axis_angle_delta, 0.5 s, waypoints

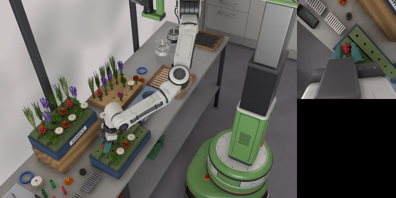R 453 634 924, 19 28 -94, 82 -57 0, 31. Base. Camera -285 1319 2192, 40 -59 -70, -85 -52 -5

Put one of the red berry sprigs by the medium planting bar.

position: 0.0 0.0 -1.3; gripper: 3.0
base: 0.0 0.0 0.0
